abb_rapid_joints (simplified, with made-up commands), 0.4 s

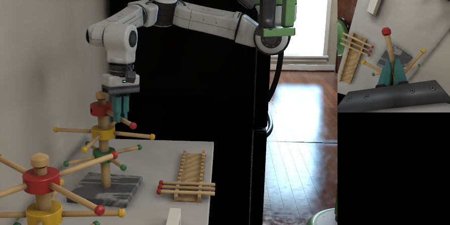R joints 30 104 -102 85 -77 77 -56, 850 135 279, 6 2 -100, 94 33 6, 11. Torso joints 453. Base. Camera 1017 1441 671, -22 -93 -28, -97 23 -1
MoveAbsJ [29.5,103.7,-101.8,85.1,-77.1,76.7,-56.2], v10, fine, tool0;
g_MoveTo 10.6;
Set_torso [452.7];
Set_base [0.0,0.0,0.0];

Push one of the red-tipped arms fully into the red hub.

MoveAbsJ [36.3,105.8,-100.7,98.2,-88.8,63.6,-46.0], v150, fine, tool0;
g_MoveTo 0.4;
Set_base [0.1,0.1,0.0];
